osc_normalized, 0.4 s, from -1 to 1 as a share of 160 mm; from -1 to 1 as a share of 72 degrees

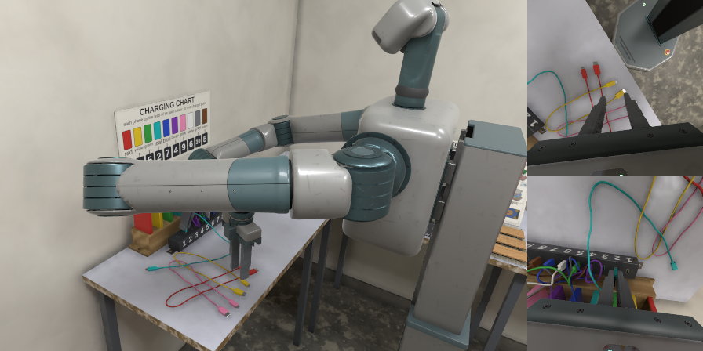R 666 31 71, 30 1 -95, 0 100 1, 7. L 385 121 74, 0 -1 -100, -91 42 -1, 42. Base. Camera -48 805 733, 44 -80 -41, -86 -50 6

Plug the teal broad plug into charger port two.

[-0.002, 0.000, -0.052, 0.000, 0.000, 0.000, 0.99, 0.001, 0.001, -0.002, 0.000, 0.000, 0.000, 0.34, 0.000, 0.000, 0.000]
